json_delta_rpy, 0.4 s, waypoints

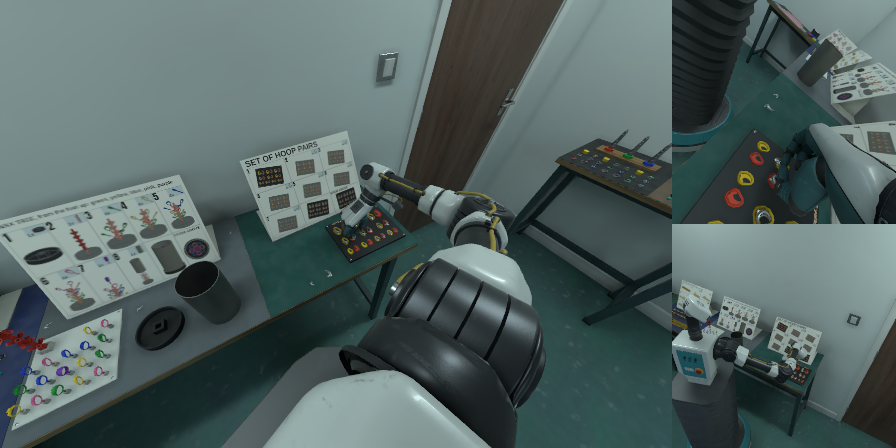R 339 -492 49, 0 0 -100, 30 95 1, 0, tips 18 39 107, 20 52 108, 7 44 65, -10 41 58, -22 41 53. Base. Head -48 47. Camera 47 -66 664, 45 -51 -74, -75 -66 0

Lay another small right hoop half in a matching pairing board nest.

{"arm": {"position": {"x": -33.2, "y": -40.6, "z": -10.4}, "rotation": {"roll": -0.5, "pitch": 0.4, "yaw": 12.9}, "thumb": {"thumb_x": 0.4, "thumb_y": 3.3, "thumb_z": -2.6}, "index": {"index_x": 0.3, "index_y": -3.4, "index_z": -2.8}, "middle": {"middle_x": 0.0, "middle_y": 0.0, "middle_z": -0.1}, "ring": {"ring_x": -0.2, "ring_y": 0.2, "ring_z": -0.3}, "little": {"little_x": 0.4, "little_y": 0.0, "little_z": -0.1}}, "base": {"forward": -0.2, "left": -0.1, "turn_left": 0.0}}
